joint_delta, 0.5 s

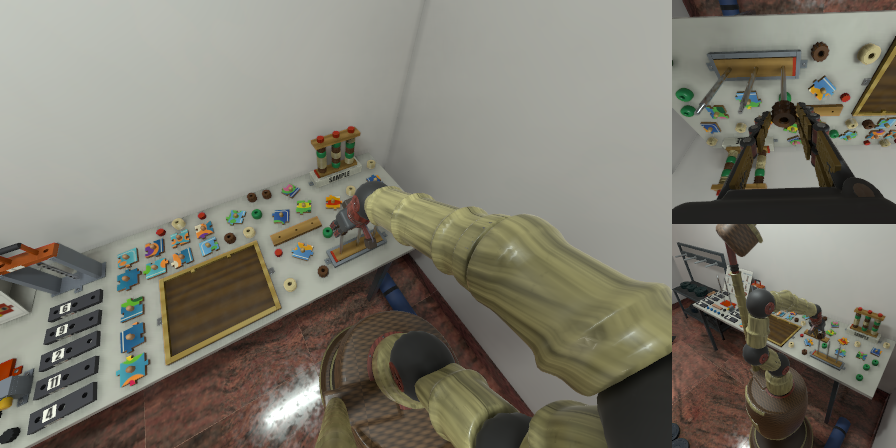R joints -11 -33 38 121 7 29 -14, 433 93 220, 39 13 -91, -33 94 0, 42. Torso joints 89. Base. Head -9 56. Camera 43 181 828, 55 -9 -83, -16 -99 0

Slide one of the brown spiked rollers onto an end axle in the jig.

R500528564512534397463490 B500500500
